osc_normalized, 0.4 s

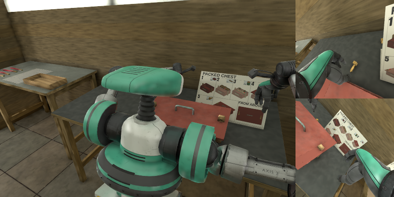R 401 -379 1095, -1 -1 -100, 97 26 -1, 52, tips 15 13 124, 24 80 125, 6 81 125, -10 41 66, -21 39 59. L 646 77 976, 14 -9 -99, -75 -66 -5, 23, tips 15 -21 124, 15 -73 125, 6 -43 75, -10 -40 66, -21 -39 59. Base. Camera -386 -288 1499, 77 44 -47, 47 -88 -6

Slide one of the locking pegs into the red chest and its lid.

[0.000, 0.000, 0.000, 0.000, 0.000, 0.000, -0.10, 0.000, 0.000, 0.000, 0.000, 0.000, 0.000, 0.000, 0.000, 0.000, 0.000, 0.000, 0.000, 0.000, 0.000, 0.000, 0.254, 0.159, -0.241, -0.068, -0.023, 0.422, 0.52, 0.000, 0.000, 0.000, 0.000, 0.000, 0.000, 0.000, 0.000, 0.000, 0.000, 0.000, 0.000, 0.000, 0.000, 0.000, 0.000, 0.000, 0.000]
